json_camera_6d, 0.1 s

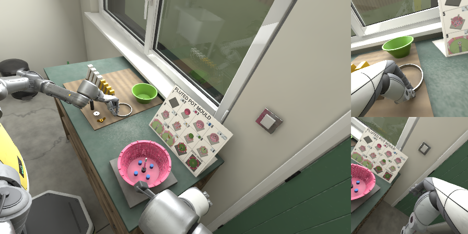R 16 264 512, -22 68 70, 77 -32 56, 104, tips 9 -10 133, 25 112 135, 6 113 135, -11 113 131. L -364 -21 1117, 6 84 55, -53 49 -69, 0, tips 18 -45 134, 18 -57 135, 7 -47 73, -11 -44 64. Base. Camera 867, 22 -68 -70
{"right": {"position": [0.016, 0.264, 0.512], "rotation": [-0.603, -0.655, 0.455, 0.767, -0.320, 0.556], "gripper": 0.104, "thumb": [0.009, -0.010, 0.133], "index": [0.025, 0.112, 0.135], "middle": [0.006, 0.113, 0.135], "ring": [-0.011, 0.113, 0.131]}, "left": {"position": [-0.364, -0.021, 1.117], "rotation": [0.848, 0.247, -0.469, -0.527, 0.491, -0.694], "gripper": 0.000, "thumb": [0.018, -0.045, 0.134], "index": [0.018, -0.057, 0.135], "middle": [0.007, -0.047, 0.073], "ring": [-0.011, -0.044, 0.064]}, "base": [0.000, 0.000, 0.000]}

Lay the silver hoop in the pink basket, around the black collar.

{"right": {"position": [0.016, 0.264, 0.513], "rotation": [-0.603, -0.654, 0.457, 0.767, -0.319, 0.556], "gripper": 0.104, "thumb": [0.009, -0.010, 0.133], "index": [0.025, 0.112, 0.135], "middle": [0.007, 0.113, 0.135], "ring": [-0.011, 0.113, 0.131]}, "left": {"position": [-0.364, -0.024, 1.114], "rotation": [0.848, 0.247, -0.468, -0.526, 0.490, -0.695], "gripper": 0.000, "thumb": [0.022, -0.082, 0.114], "index": [0.025, -0.023, 0.115], "middle": [0.007, -0.047, 0.071], "ring": [-0.011, -0.045, 0.061]}, "base": [0.000, 0.000, 0.000]}
